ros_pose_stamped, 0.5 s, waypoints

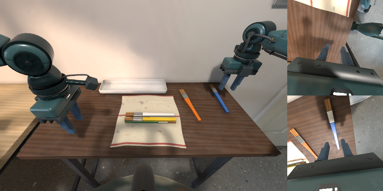R 520 -355 84, 0 1 -100, -7 -100 0, 38. L 328 204 94, 1 0 -100, -100 2 -1, 38. Base. Head 0 41. Camera 113 0 390, 75 0 -66, 0 -100 0
right_pose: {position: {x: 0.5200, y: -0.3555, z: 0.0840}, orientation: {x: -0.999, y: 0.034, z: 0.002, w: 0.003}}
right_gripper: {position: 0.0377}
left_pose: {position: {x: 0.3283, y: 0.2043, z: 0.0941}, orientation: {x: -0.699, y: 0.715, z: -0.001, w: 0.003}}
left_gripper: {position: 0.0382}
base: {forward: 0.0000, left: 0.0000, turn_left: 0.000}
head: {pan: 0.000, tilt: 0.717}

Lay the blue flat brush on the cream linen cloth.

right_pose: {position: {x: 0.5463, y: -0.3617, z: 0.0233}, orientation: {x: -1.000, y: 0.024, z: 0.003, w: 0.000}}
left_pose: {position: {x: 0.3285, y: 0.2043, z: 0.0940}, orientation: {x: -0.699, y: 0.715, z: -0.001, w: 0.003}}
base: {forward: 0.0001, left: 0.0001, turn_left: 0.000}
head: {pan: 0.001, tilt: 0.716}
